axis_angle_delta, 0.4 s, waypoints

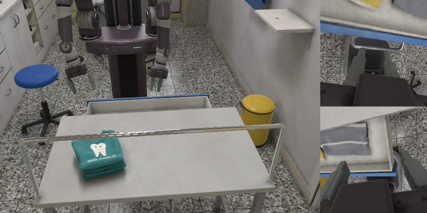R 391 -208 904, 21 26 -94, -1 -96 -27, 94. L 265 158 802, 21 -24 -95, 0 -97 24, 30. Base. Camera 1736 67 1696, -82 7 -57, 9 100 -1

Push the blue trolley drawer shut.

right position: -0.2 -1.0 0.7; rotation: -0.42 0.84 -0.34 0.2; gripper: 9.4
left position: -0.5 -0.1 -3.5; rotation: 0.72 0.69 0.10 0.1
base: 0.0 0.0 0.0
